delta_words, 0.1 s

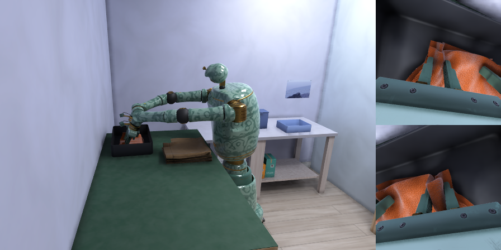R -419 646 1723, -39 89 -23, -22 15 96, 23. L -386 640 1592, -44 89 5, -20 -16 97, 23. Base. Camera 677, 0 30 95, 100 -1 0

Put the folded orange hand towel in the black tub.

R left 2 up 1 away 4 tipaway 0 open 7 L near 3 tipaway 0 open 6 B500500500
